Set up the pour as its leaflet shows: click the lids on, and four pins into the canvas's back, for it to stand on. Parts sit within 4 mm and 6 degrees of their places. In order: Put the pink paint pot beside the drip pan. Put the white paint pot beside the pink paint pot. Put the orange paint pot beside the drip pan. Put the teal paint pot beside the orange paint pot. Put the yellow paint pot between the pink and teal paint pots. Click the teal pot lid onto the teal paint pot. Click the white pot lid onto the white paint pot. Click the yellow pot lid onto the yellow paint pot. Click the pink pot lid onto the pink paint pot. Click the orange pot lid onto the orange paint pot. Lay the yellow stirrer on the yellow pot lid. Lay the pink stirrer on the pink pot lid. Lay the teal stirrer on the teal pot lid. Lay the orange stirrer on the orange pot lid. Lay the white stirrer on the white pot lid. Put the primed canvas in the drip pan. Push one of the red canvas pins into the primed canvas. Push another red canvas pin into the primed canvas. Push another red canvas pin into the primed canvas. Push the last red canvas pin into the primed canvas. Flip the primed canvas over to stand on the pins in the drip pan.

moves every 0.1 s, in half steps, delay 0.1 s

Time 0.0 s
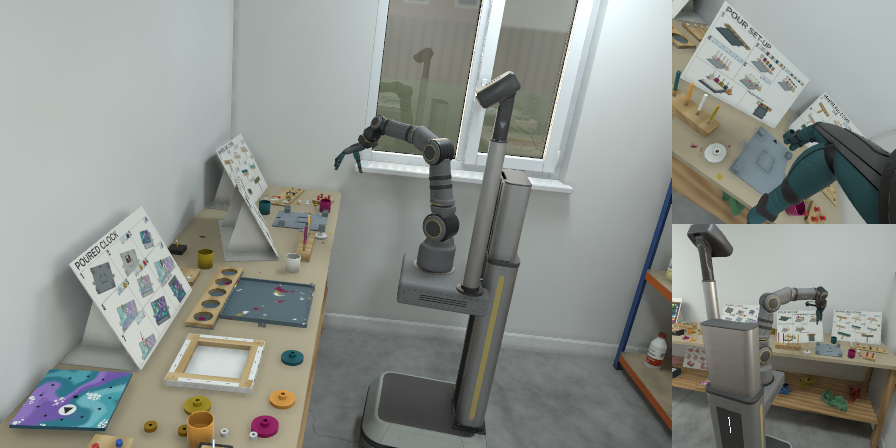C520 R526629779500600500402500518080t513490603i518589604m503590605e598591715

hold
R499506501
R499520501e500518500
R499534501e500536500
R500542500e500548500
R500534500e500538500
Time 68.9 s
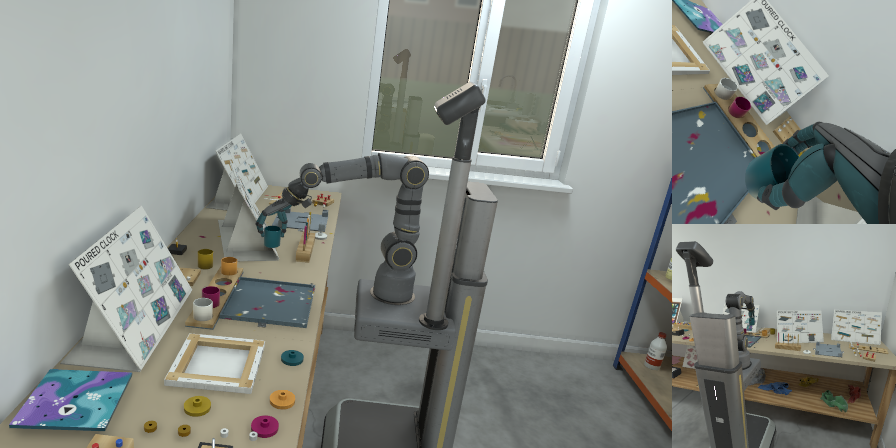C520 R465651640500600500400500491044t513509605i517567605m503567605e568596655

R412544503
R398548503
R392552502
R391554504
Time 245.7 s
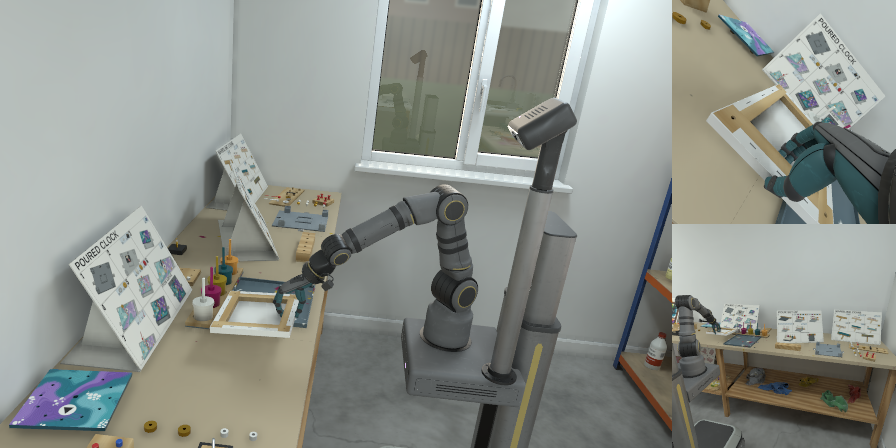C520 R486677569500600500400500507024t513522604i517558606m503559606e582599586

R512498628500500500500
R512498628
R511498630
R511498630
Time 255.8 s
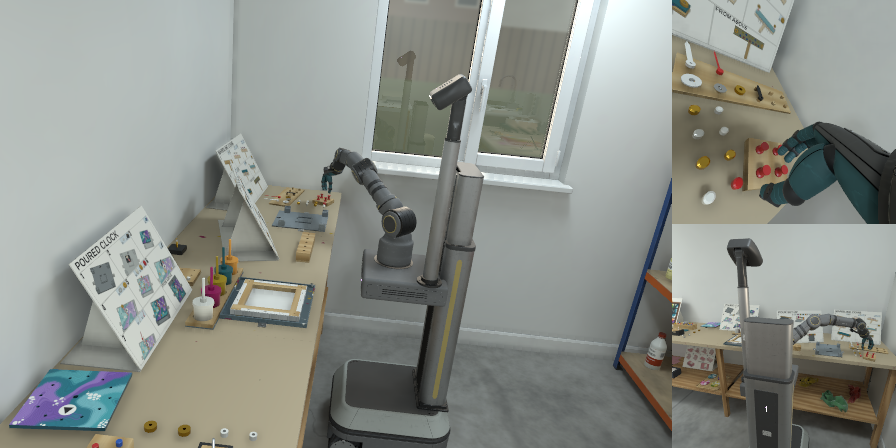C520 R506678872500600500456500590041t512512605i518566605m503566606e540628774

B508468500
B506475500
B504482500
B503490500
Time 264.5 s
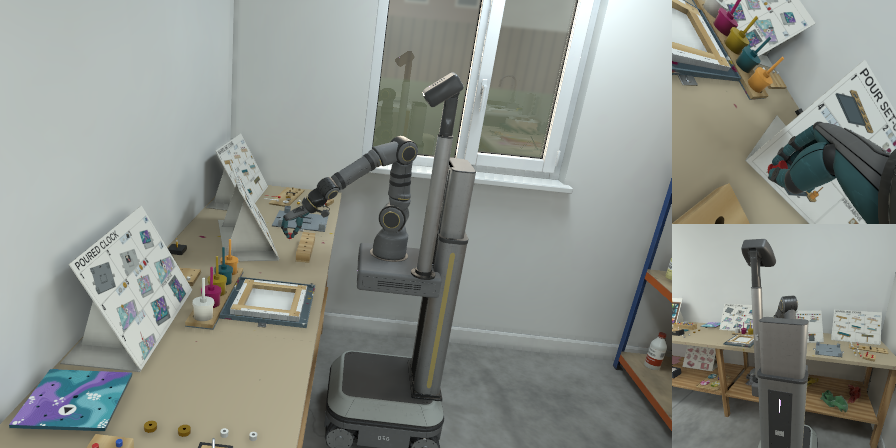C520 R474675697489599507403491476001t513532604i518547605m503544605e564597736

R452500377501472501500e386526508
R448500378501472501500
R445500381501472501500
R442500380501472501500
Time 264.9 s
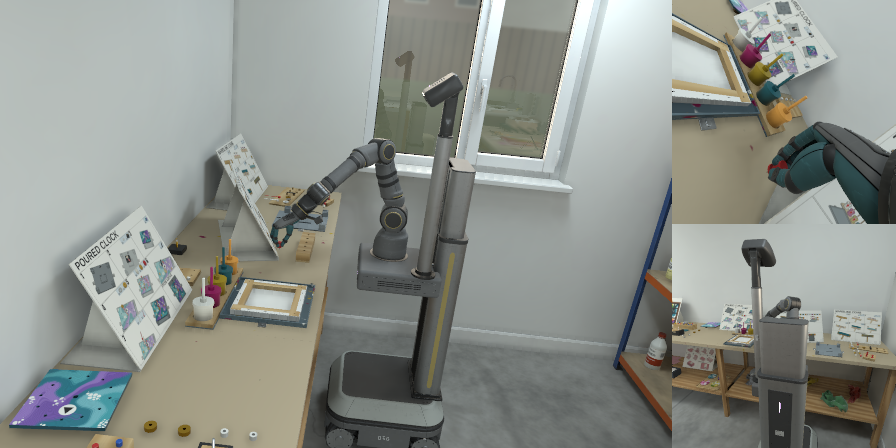C520 R467675678488599506408491462001t513532604i518547605m503544605e549600737

R440500382501470501500
R439502383501470501500
R440506387501472501500
R449526404500476503500
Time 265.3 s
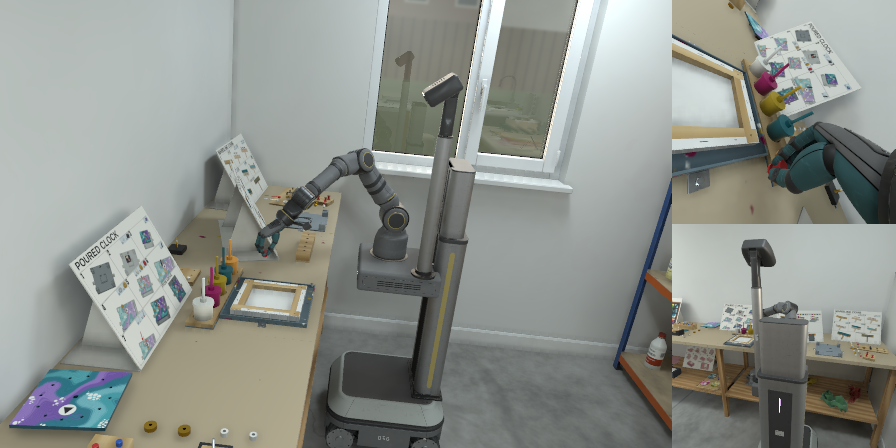C520 R456675653487599505417492445001t513532604i518547605m503544605e527615728

R459548424500482503500t500509497i500493497m500499499
R476554458500488503500
R487544482
R494526500
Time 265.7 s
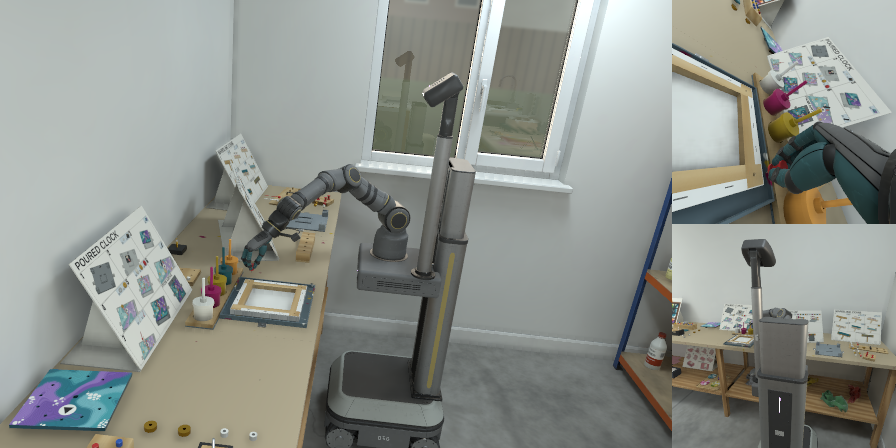C520 R450682640486599504423492437001t513532604i518546605m503544605e521626720

Rt500505499i499496499m501499500
R499504501
hold
Rt501506498m500498499
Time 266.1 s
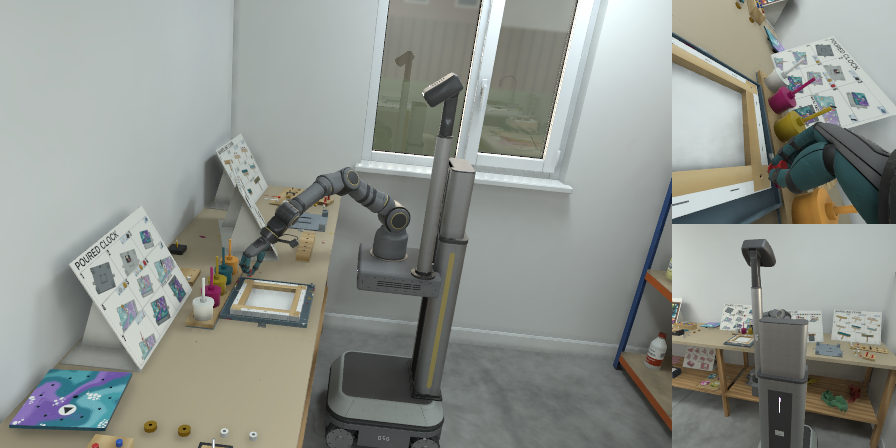C520 R449685640485599504424491436002t512531604i518547605m503545605e520626720

hold
hold
hold
hold
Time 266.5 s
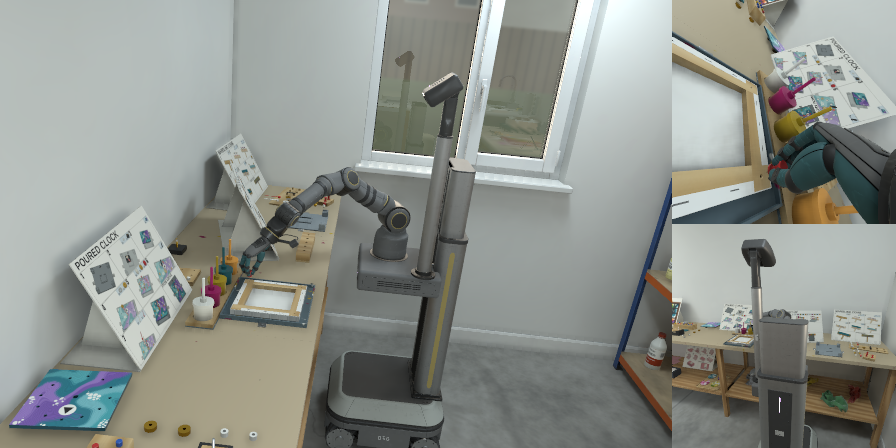C520 R449685640485599504424491436002t513531604i518547605m503545605e520626720

R501498504
hold
hold
hold
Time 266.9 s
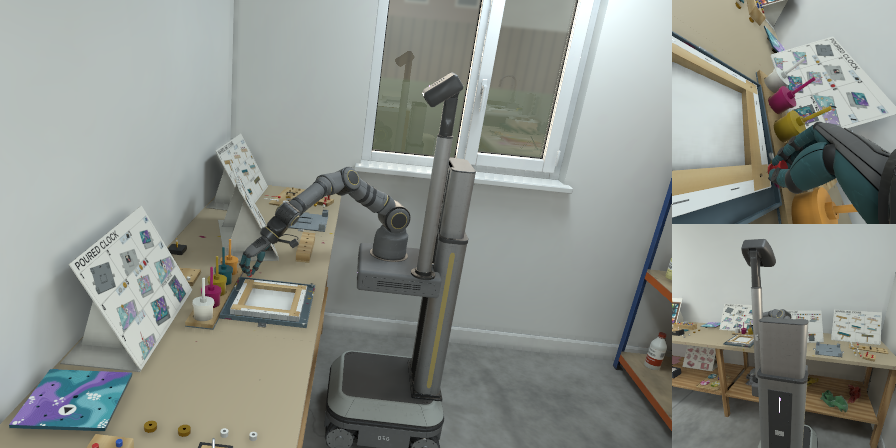C520 R449685641485599504424491436002t513531604i518547605m503545605e521626720

R498506504
R498514507
R498514507
R498508504
hold
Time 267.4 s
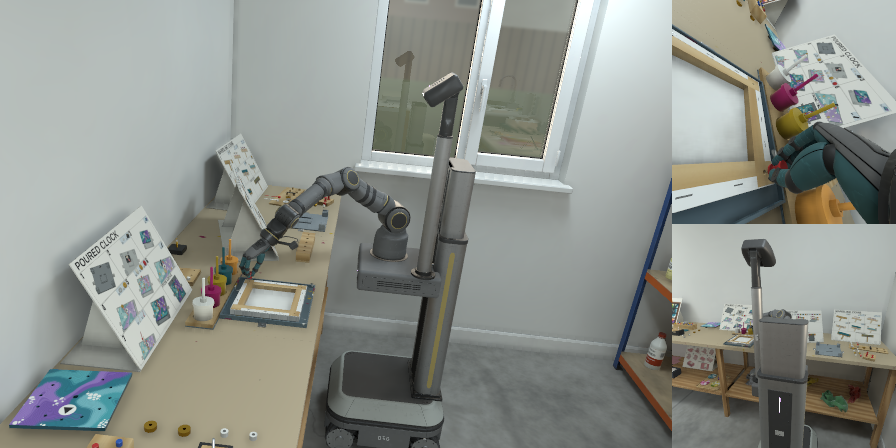C520 R449687641485599504424491436002t513531604i518547605m503545605e520626720

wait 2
R500502500
R501508499
R501514499
R501520501
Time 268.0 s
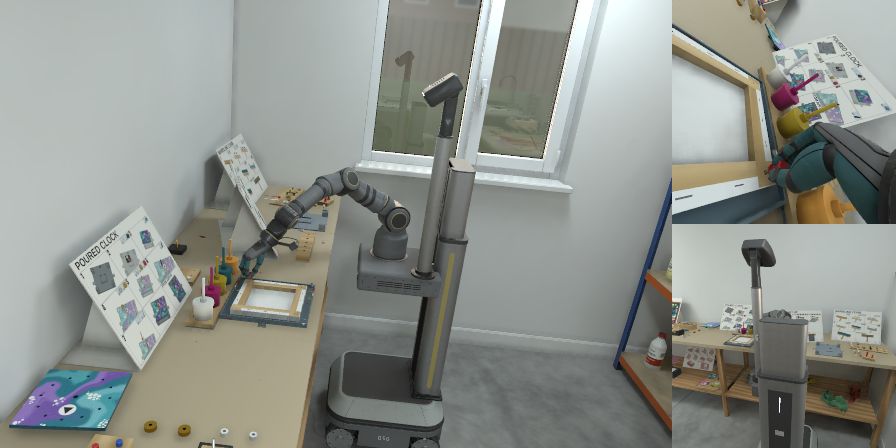C520 R449688641485599504424491436002t513531604i518547605m503545605e520627720

R501526501t502507498i500494498m500498500
R501530501t502508498
R501532501t502509497i499493497e492512500
R501532501t502510497
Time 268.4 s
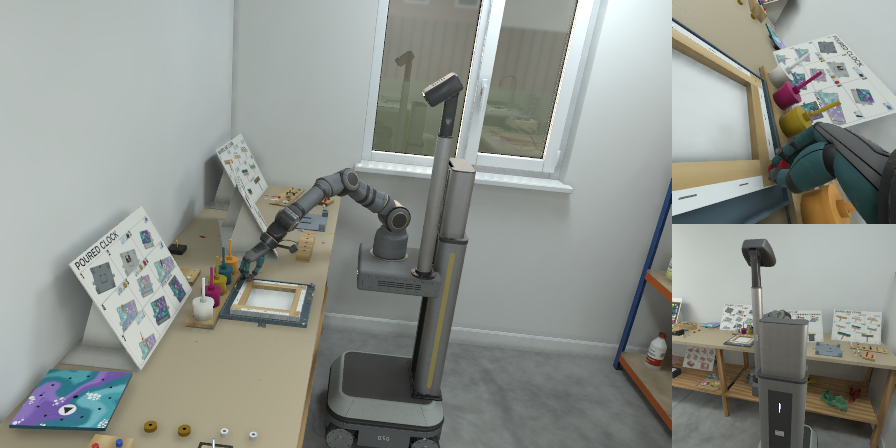C520 R449690641484599503424490436001t513532604i518546605m503545605e520627719

R501526501t501510497i499495498m501496499
hold
hold
R501514501t500505498i500497499m500498499
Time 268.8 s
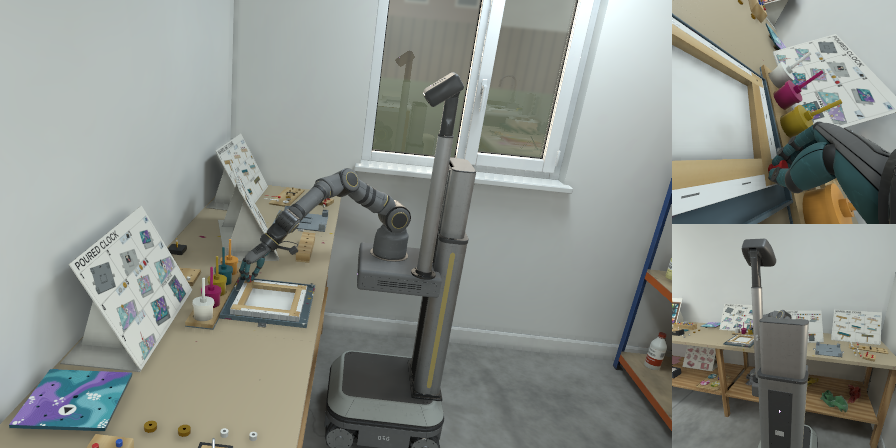C520 R449690641484599503424489436001t513532604i518547605m503544605e519628720

R500504503t499500500i499500500m499500500
R499500501t500499500i500501500m500501500
R499498501t500498500i500502500m500502500
R499490501t500498500i500502500m500503500
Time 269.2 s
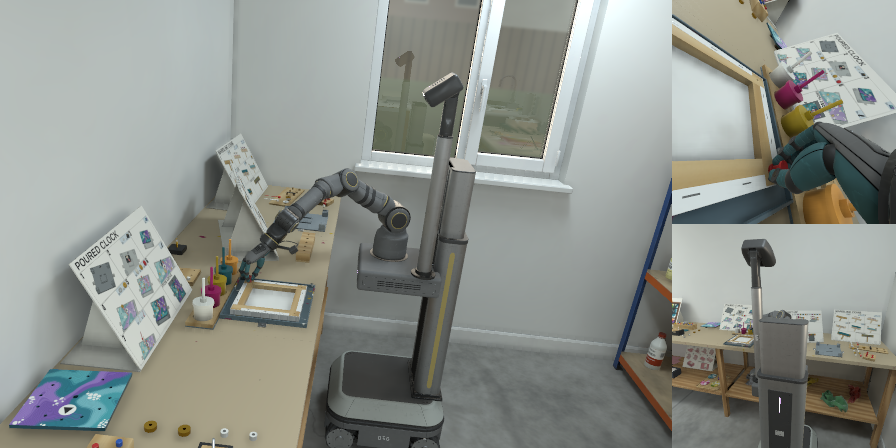C520 R449690641485599504424491436003t513531604i517548605m503545605e519628720

R500476503t500497500i500503500m500504500
R500440503t500491500i500508500m500511500
R500402503m500511500
R500374503t500493500m501508500
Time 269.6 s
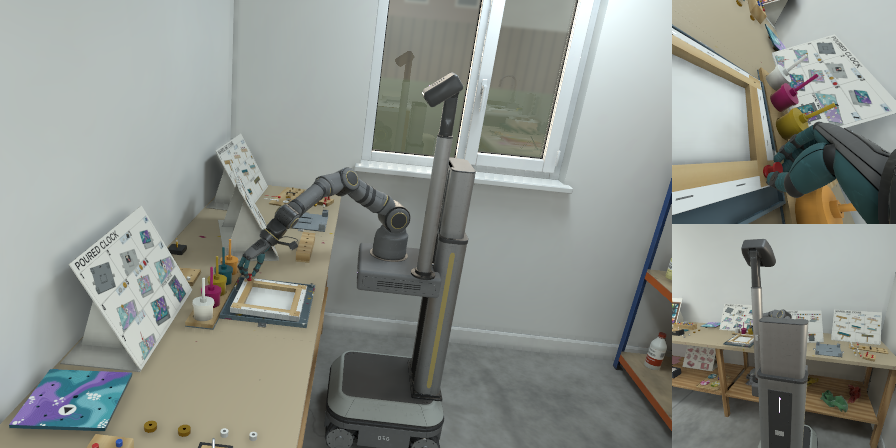C520 R449682641485599503424491436019t512523604i518555605m503555605e521625721

R501370510500502500500t500498500m501503500
R508380530500506500500
R517398558500512500500e529452539
R527432591499520499500e543434566
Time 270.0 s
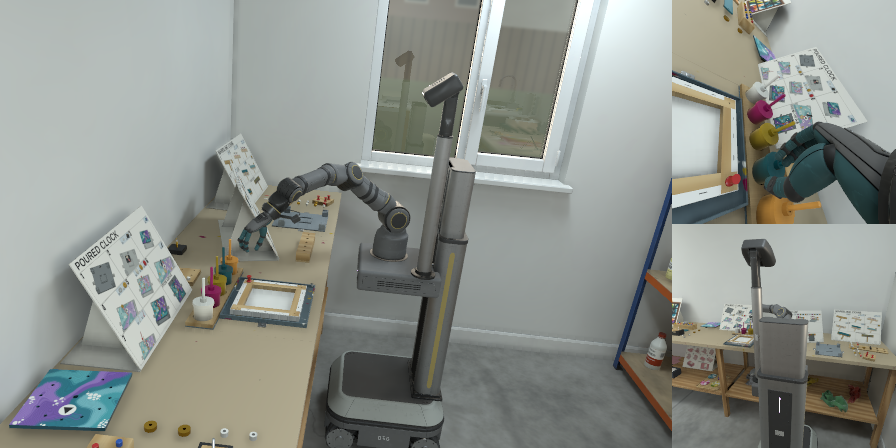C520 R450663644485599504422491438023t512521604i518557605m504558605e523622721

R532464614499526499500
R538488627497528497500
R538498630497528497500
R539500631497530497500
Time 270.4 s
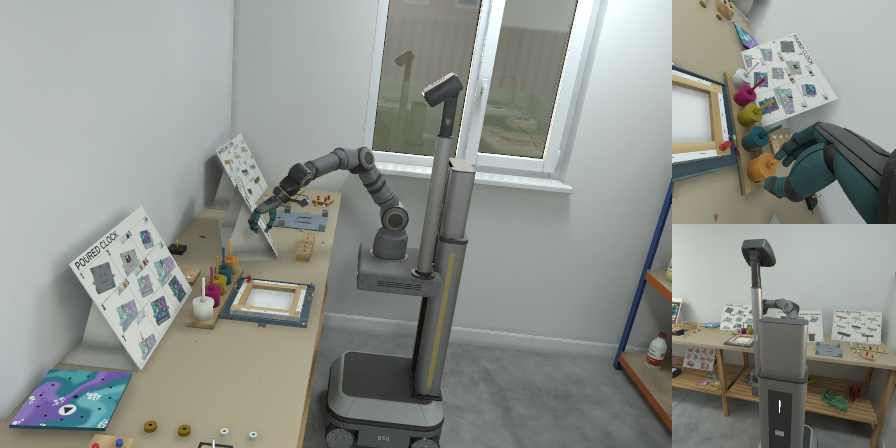C520 R455656663486599504414490450023t512521604i518557605m504558605e533609734

R538502633499530499500
R539502631499530499500
R538502633499530499500
R538502630499530496500
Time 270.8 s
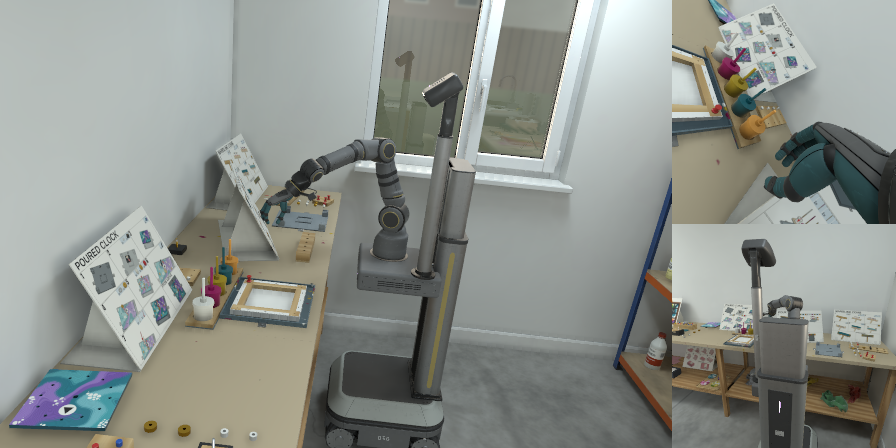C520 R462656686487599505407489466023t512521604i518557605m504558605e552599740

R536502631499530496500
R536502631497528497500
R536500634499528499500
R535498632497530500500
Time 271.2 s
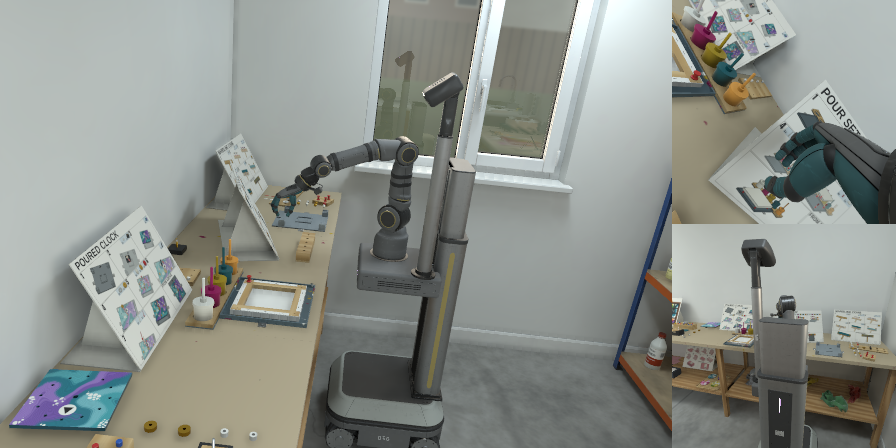C520 R469656711490599506402490485023t512521604i518557605m504558605e575597731

R535498632499530499500
R535500632497530497500
R535500632497530497500
R533500634497530497500
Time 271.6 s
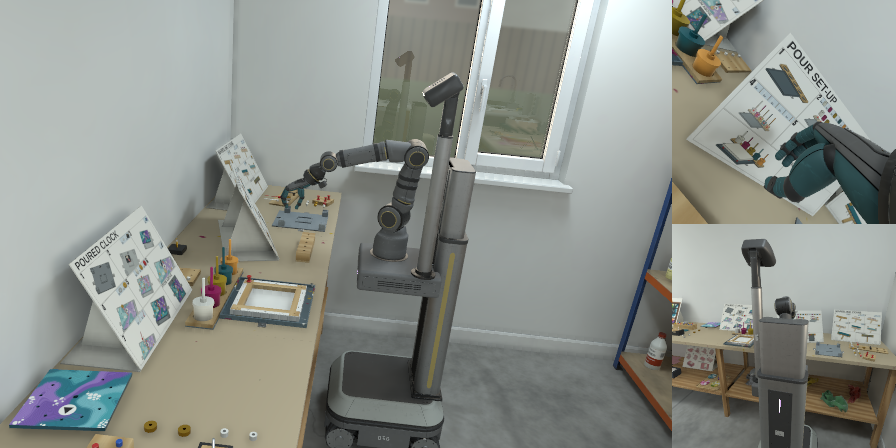C520 R475656734491599505400491503023t512521604i518557605m504558605e583598730

R532500632499530499500
R532502632499528499500e503502495
R532500632499528499500
R532500632499528499500
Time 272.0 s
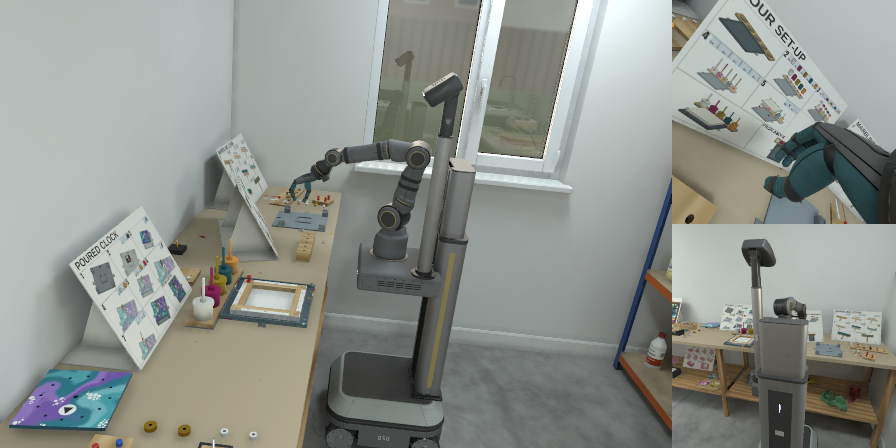C520 R481656757493600505402492520023t512521604i518557605m504558605e584598729

R531500631499530499500
R531500631499530499500
R531500631499530499500
R531500631499528499500
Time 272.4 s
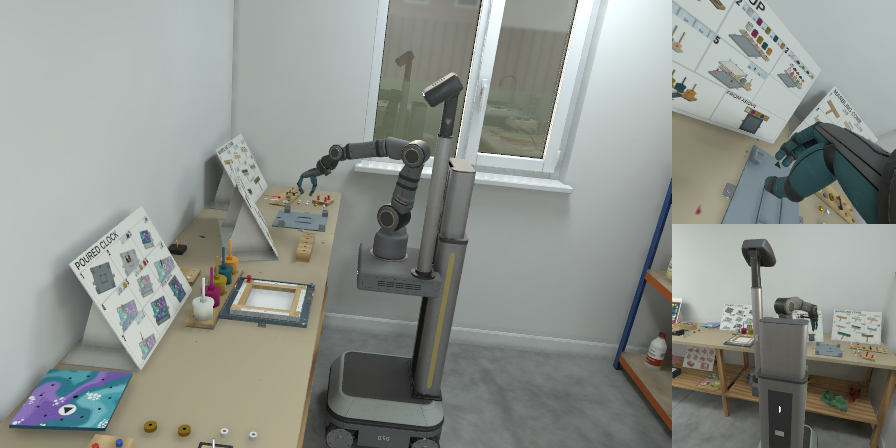C520 R487656780494600505408493538023t512521604i518557605m504558605e581597732

R532500629499528499500
R532500629499528499500
R532502629499530499500
R531502631499530499500
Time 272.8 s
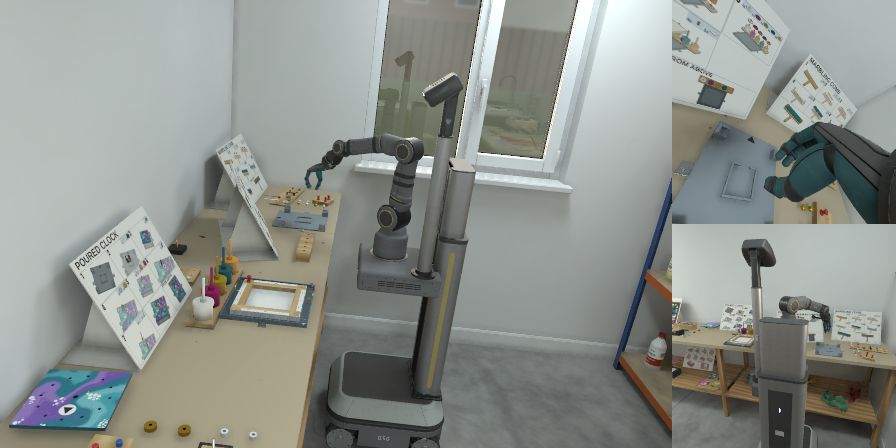C520 R492656803496600504415495553023t512521604i518557605m504558605e574596738

R531500631499530499500
R531500631499528499500
R532500629499528499500
R532500629499528499500
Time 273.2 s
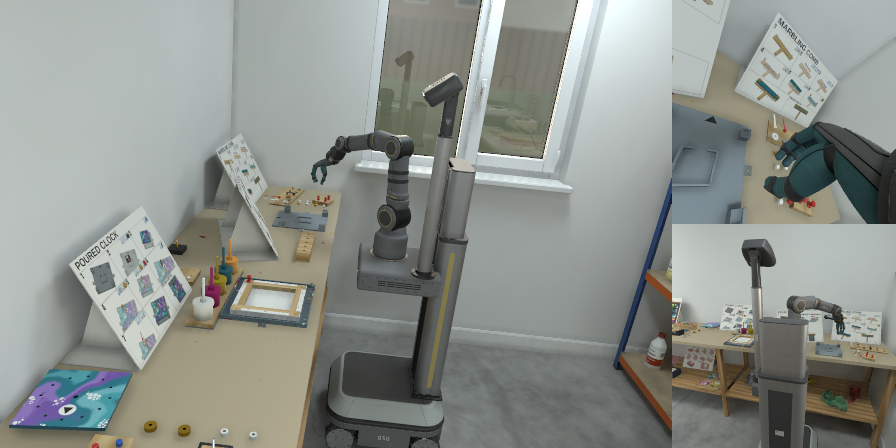C520 R497656824497600503425496566023t512521604i518557605m504558605e568596745

R532500629499530499500
R531500631499530499500
R532500629499528499500
R532500629500528500500
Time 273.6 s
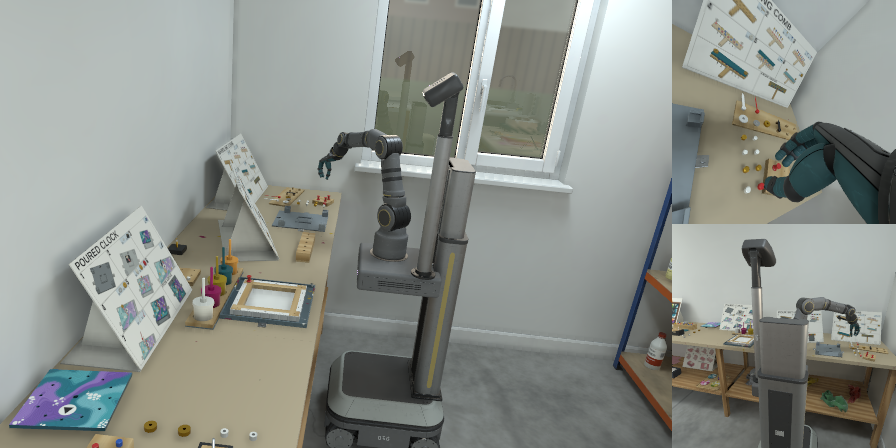C520 R504656850499600501439499579023t512521604i518557605m504558605e558601761

R531502628500528500500
R531510628500528500500
R527524621499528499500
R521556596500522500500
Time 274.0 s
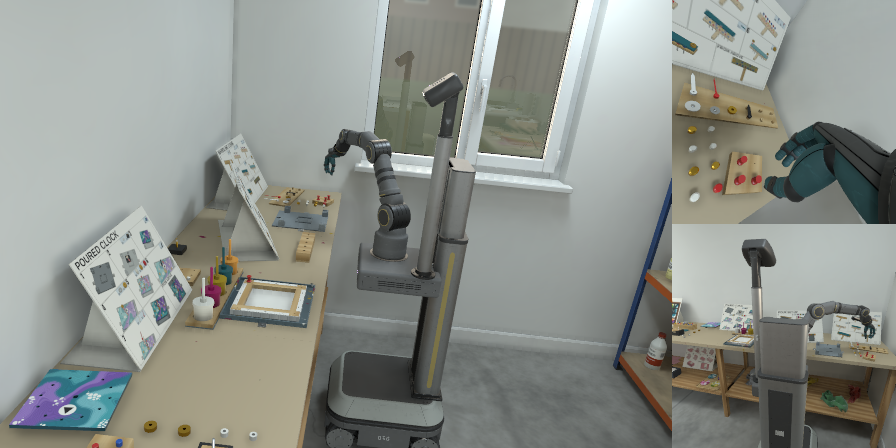C520 R510658872500600500453500589023t512521604i518557605m504558605e551611777

R515588567501516499500
R507608534
R501608513
R499584501
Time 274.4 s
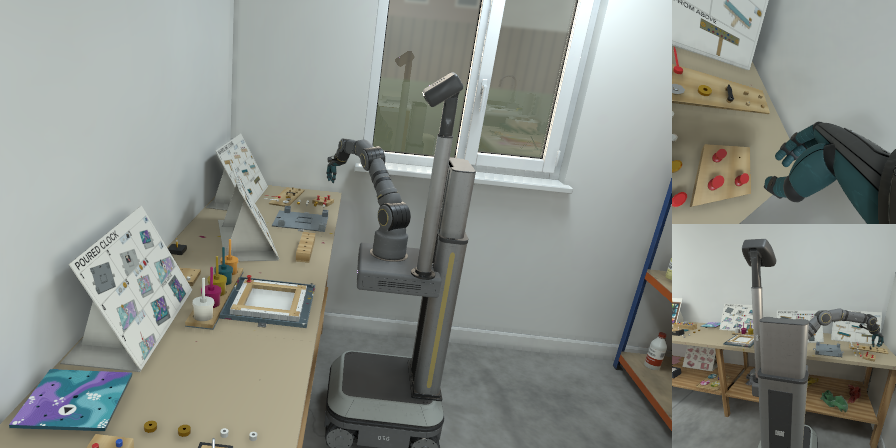C520 R512675881500600500460500592023t512521604i518557605m504558605e549618784

R499556499
R499528499
hold
hold
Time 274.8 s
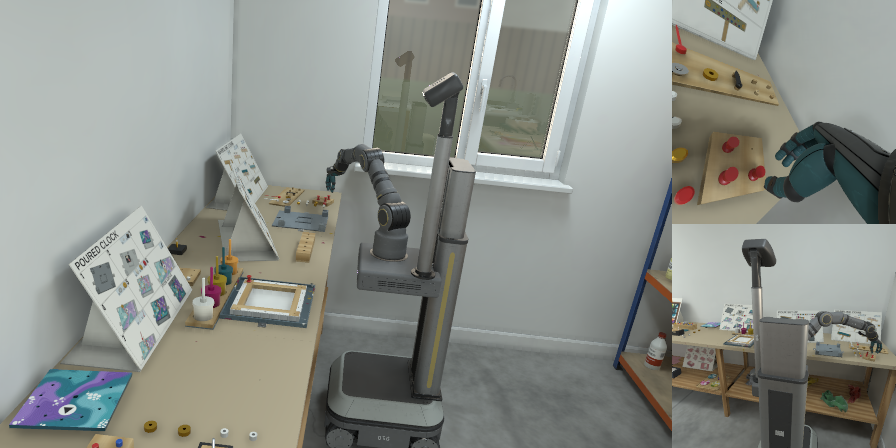C520 R512682881500600500460500592023t512521604i518557605m504558605e548619785

hold
hold
hold
R499500499
R497500497
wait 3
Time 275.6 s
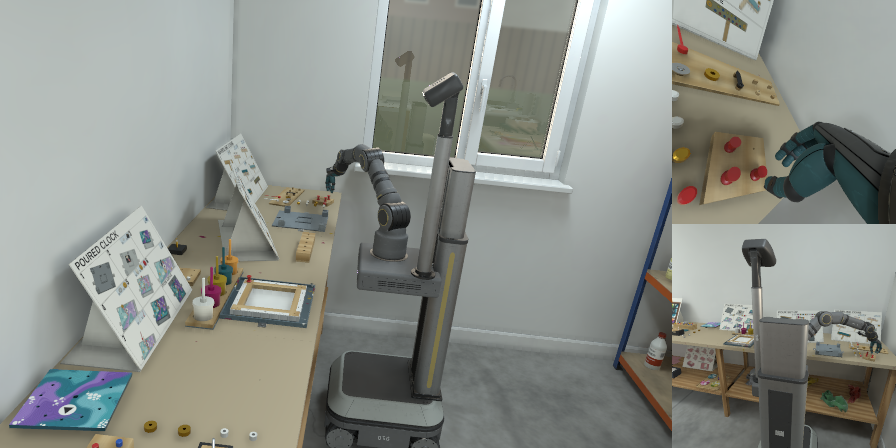C520 R511682881500600500460500592023t512521604i518557605m504558605e548619785

R497522497
R493542495
R491550492499500501500
R490538495
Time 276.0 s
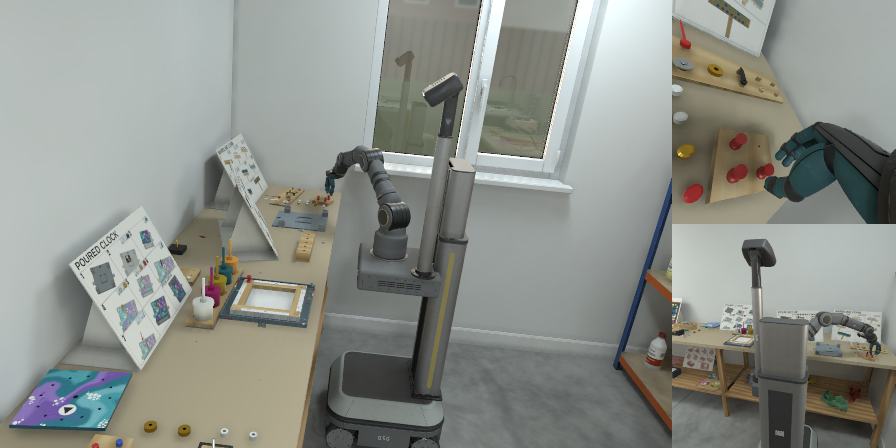C520 R510688880500600500460500592023t512521604i518557605m504558605e547620785

R495522497
hold
hold
hold
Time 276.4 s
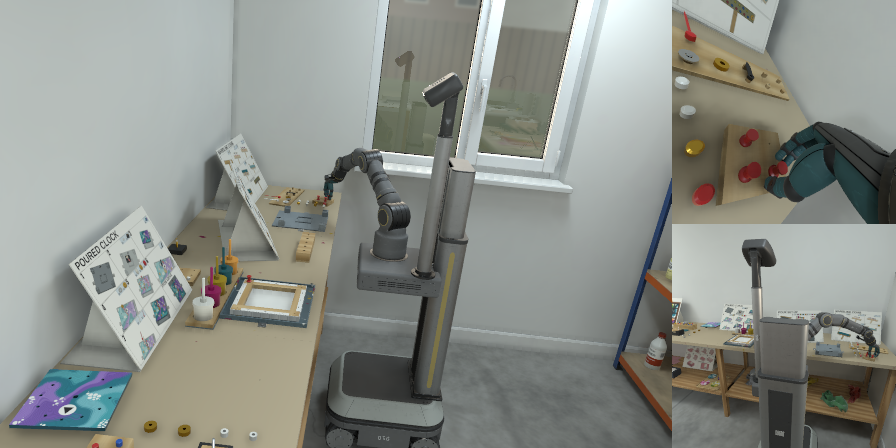C520 R510691880500600500460500592023t512521604i518557605m504558605e547621786

Rt500503500i500498500m500498500
R500500500t500505500i500496500m500496500
Rt500505500m500496500
Rt500504500i500496500m500496500
Rt500504500i500496500m500496500
Ri500496500m500496500
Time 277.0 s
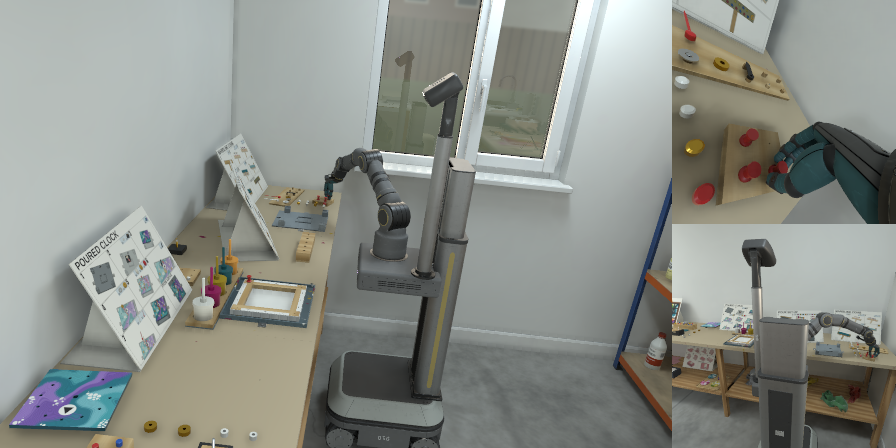C520 R510691880500600500460500592013t513526604i518552605m504553605e547621786

Rt500504500i500496500m500496500
Rt500504500i500496500m500495500
Rt500504500i500495500
Rt500501500i500495500m500499500
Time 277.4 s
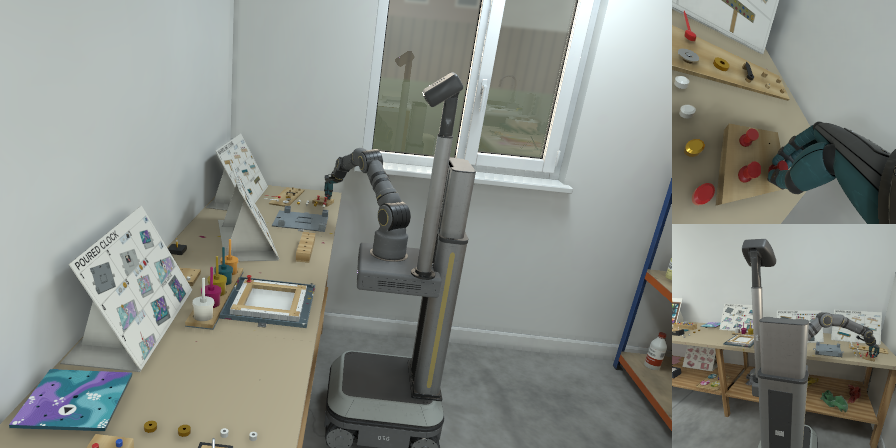C520 R510691880500600500460500592005t513530604i518548605m504549605e547621786

Rt500502499i500499499
R499500499t501506498i500497498m500498499
Rt501509497m500497499
Ri499496499
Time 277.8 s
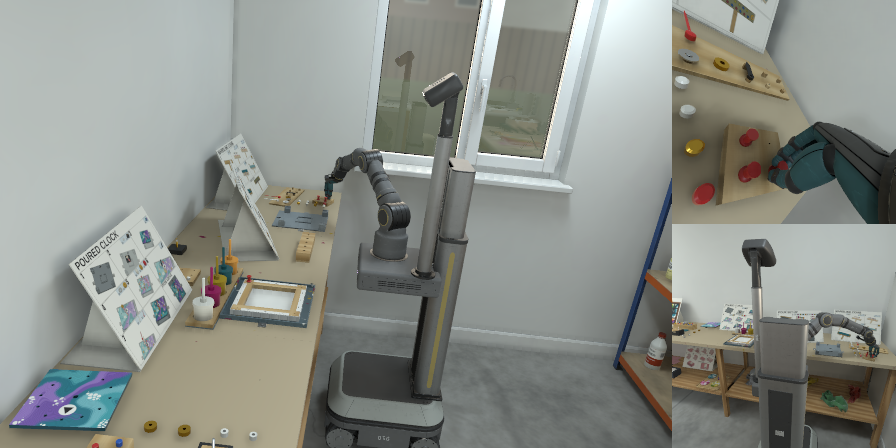C520 R510691880500600500460500592004t513531604i518547605m504548605e547621786

hold
Rt500506498m500496498
Ri500496498
hold
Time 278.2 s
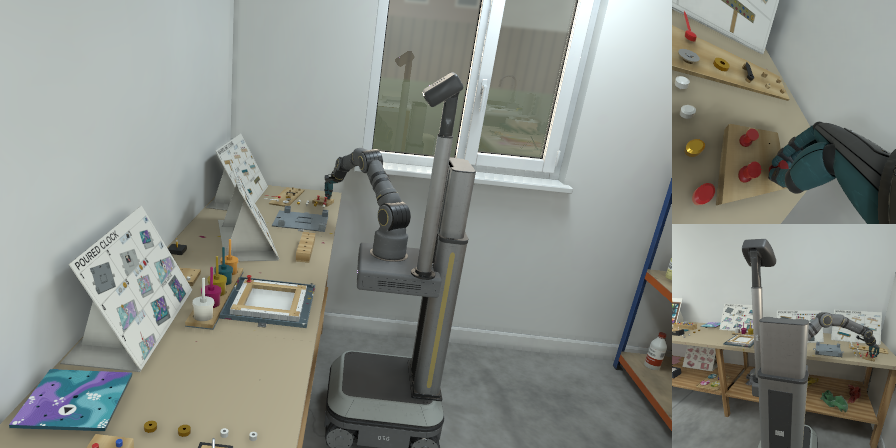C520 R510691880500600500460500592003t513532604i517547605m503548606e547621786

hold
R500466500
R498434494500498500500
R490412471501492499500
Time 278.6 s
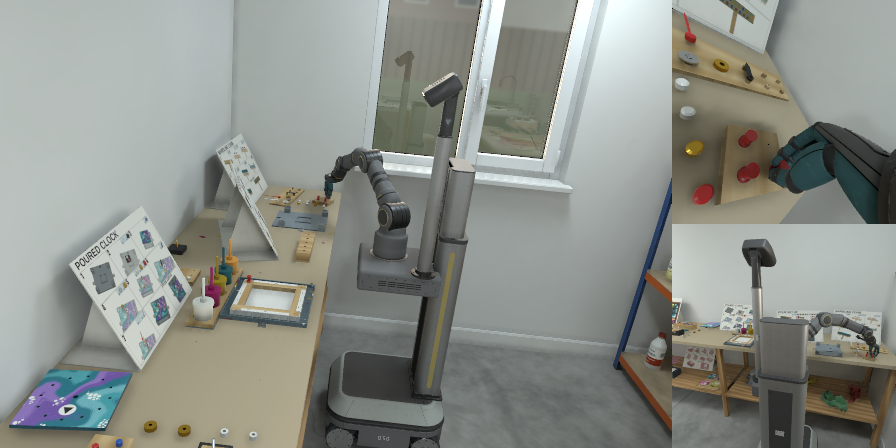C520 R510688880500600500460500592003t513532604i518546605m503548605e547621786

R481418442501486499500
R471446408501478501500
R461472384501474501500t501507498i499495499
R459494370501470501500t501508498m501496498
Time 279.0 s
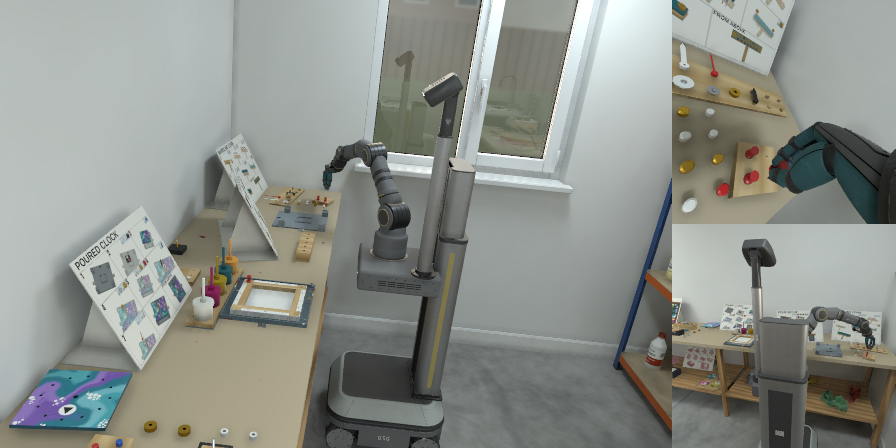C520 R506675866499600501450499586003t513532604i518546605m503548605e551609774

R457498367501470501500t501509497i499494498m501495498
R460500367501468501500i500493497
R457500367500468500500
R457502367501468499500i500494498m500496498
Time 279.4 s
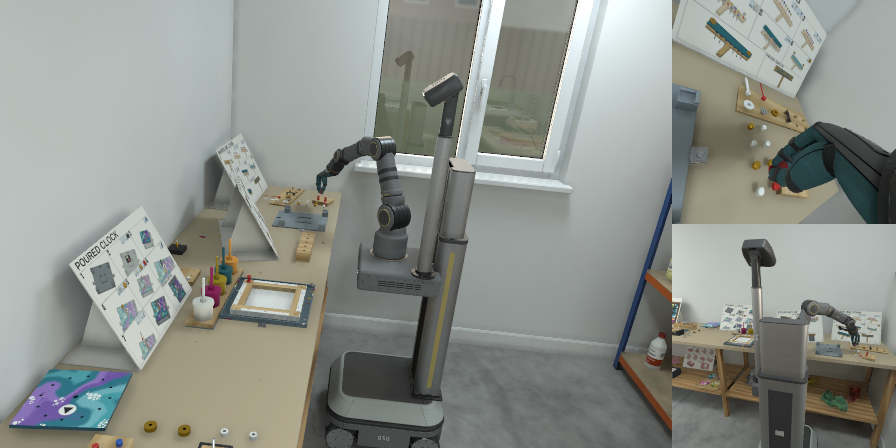C520 R499675843498600503434497575002t513532604i518546605m504547605e557601761

R455500366500468500500
R457500367501470501500
R458500369501470501500
R458500369501468501500
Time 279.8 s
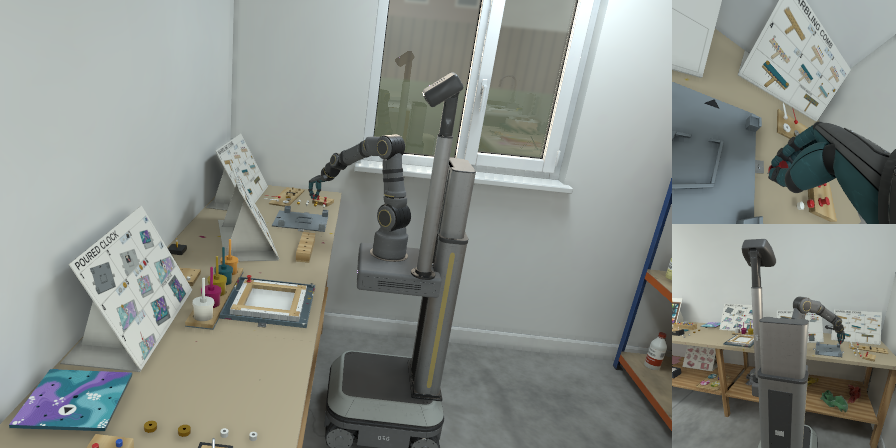C520 R492675822497600504423495563001t513532604i518546605m504547605e561598753

R458500369500468500500
R458500369500468500500
R458500369501470501500
R462500367501470501500
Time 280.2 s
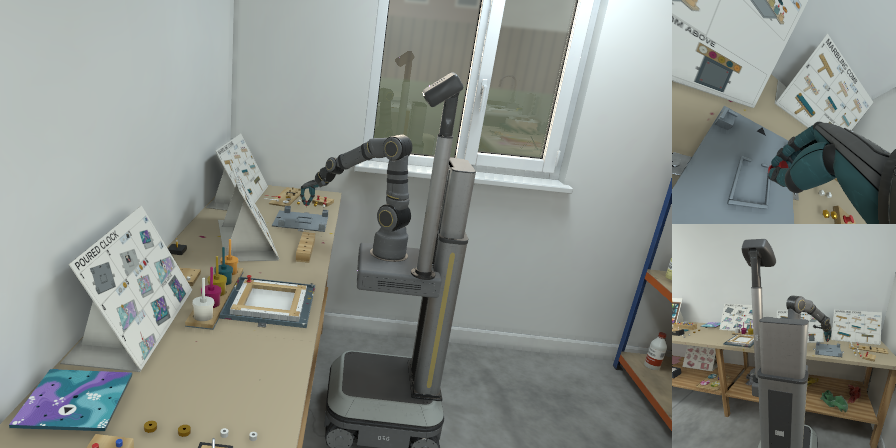C520 R484675796496600504411494545001t513532604i518546605m504547605e568596743

R465500368501468501500
R469500366503468500500
R474500365503468500500
R482500363501468501500e523502469
